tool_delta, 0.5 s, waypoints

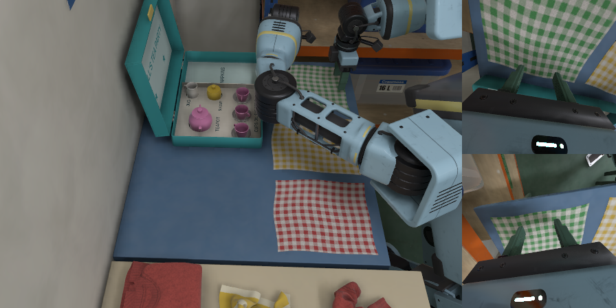R 332 911 1114, 0 100 0, 4 0 -100, 59. L 146 909 1117, -1 100 0, 1 0 -100, 59. Base. Camera 948, 0 75 66, 100 0 0

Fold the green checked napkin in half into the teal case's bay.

R495500513500499508500 L501495515501500507500 B500500500
